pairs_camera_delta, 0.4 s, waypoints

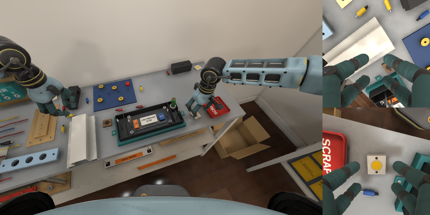R 170 6 613, 0 57 82, -85 43 -30, 46, tips 19 -31 131, 19 31 131, -19 31 131, -19 -31 131. L -352 1 487, 1 56 83, 28 -80 53, 20, tips 18 18 131, 19 -18 131, -19 -17 131, -19 18 131. Base. Head 0 55. Camera 1364, 0 -57 -82

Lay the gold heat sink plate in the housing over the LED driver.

R: position x=+1 y=+0 z=+0 rotation rx=-0.2 ry=+0.0 rz=+0.1 thumb thumb_x=+0 thumb_y=+0 thumb_z=+0 index index_x=+0 index_y=-1 index_z=-1 middle middle_x=+0 middle_y=+0 middle_z=+0 ring ring_x=+0 ring_y=+1 ring_z=-1 | L: position x=-132 y=-13 z=+6 rotation rx=-0.3 ry=+19.5 rz=+29.5 grip=+1 thumb thumb_x=+0 thumb_y=+0 thumb_z=+1 index index_x=+0 index_y=-1 index_z=+0 middle middle_x=+0 middle_y=+1 middle_z=+0 ring ring_x=+0 ring_y=-1 ring_z=+0 | base forward=+0 left=+0 turn_left=-0.1
